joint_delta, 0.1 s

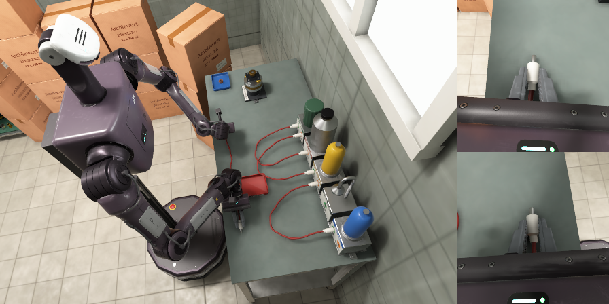R joints 17 26 -64 86 10 -108 -46, 378 -219 16, 0 -69 -73, -100 0 0, 16. L joints 18 37 -72 89 41 -102 -74, 379 297 16, 5 68 -73, 100 -7 0, 16. Torso joints 912. Base. Camera 429 -625 1198, -4 54 -84, 98 -13 -13

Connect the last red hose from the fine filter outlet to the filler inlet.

R501521505553492469494484 L516533485555491471507484 B500500500
